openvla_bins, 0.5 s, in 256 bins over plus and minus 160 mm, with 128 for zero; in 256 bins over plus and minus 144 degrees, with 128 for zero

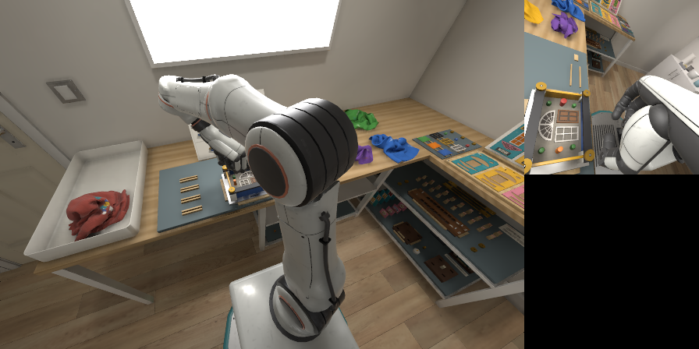R -88 -23 659, -1 68 73, 98 16 -14, 16, tips 24 40 154, 24 93 156, 8 62 105, -14 57 93, -30 55 85. Base. Camera 669, 0 -68 -74

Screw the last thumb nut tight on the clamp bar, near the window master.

190 103 146 128 106 104 29 128 128 128 128 128 128 128 128 128 128 128 128 128 128 128 128 128 128
